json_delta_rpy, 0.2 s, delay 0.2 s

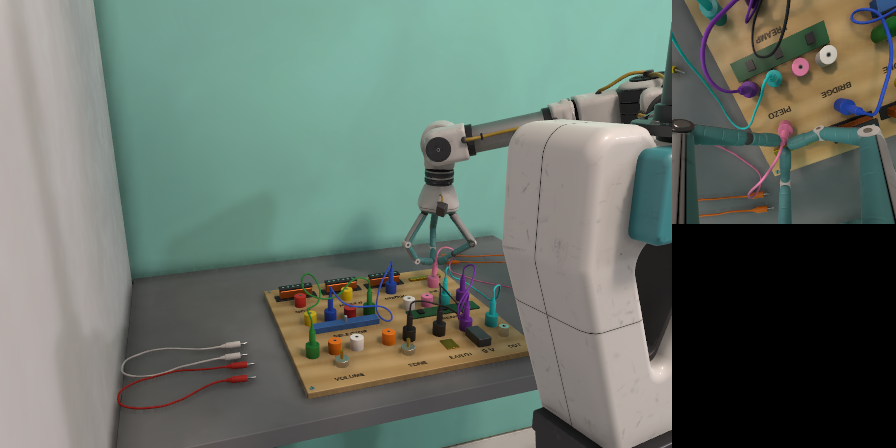R 628 -240 42, -1 0 -100, 87 49 -1, 10, tips 0 -11 164, 4 9 167, -10 8 167. Base. Camera -262 416 516, 86 -40 -31, -43 -90 -1

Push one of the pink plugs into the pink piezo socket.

{"arm": {"position": {"x": 0.0, "y": 0.1, "z": -0.3}, "grip": 0.03, "thumb": {"thumb_x": 0.0, "thumb_y": -2.0, "thumb_z": -0.2}, "middle": {"middle_x": 3.3, "middle_y": -2.3, "middle_z": -0.2}}}
